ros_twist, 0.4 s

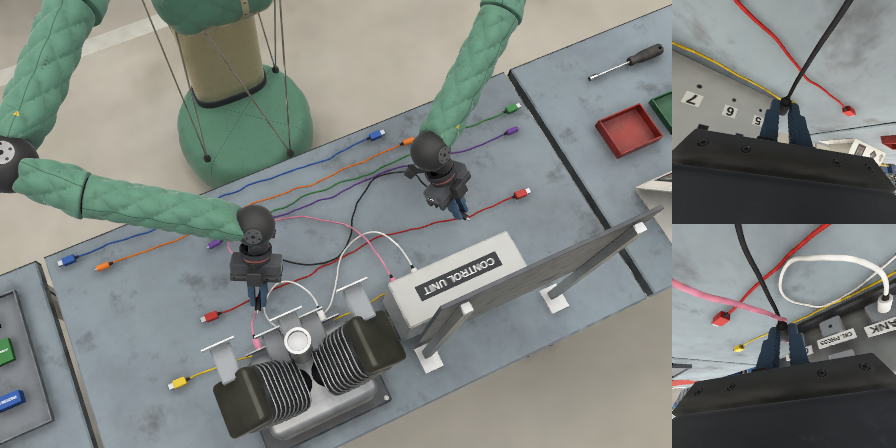R 907 -209 960, 51 -25 -82, 44 90 0, 13. L 902 313 963, 50 26 -82, -45 89 0, 13. Base. Camera 1294 -197 2401, -31 15 -94, 41 91 1

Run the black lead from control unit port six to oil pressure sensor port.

right_twist: {linear: {x: 0.065, y: 0.070, z: -0.033}, angular: {x: 0.01, y: 0.01, z: 0.72}}
right_gripper: {position: 0.000}
left_twist: {linear: {x: 0.067, y: -0.083, z: -0.041}, angular: {x: 0.00, y: 0.01, z: -0.70}}
left_gripper: {position: 0.000}
cmd_vel: {linear: {x: 0.000, y: 0.000}, angular: {z: 0.000}}
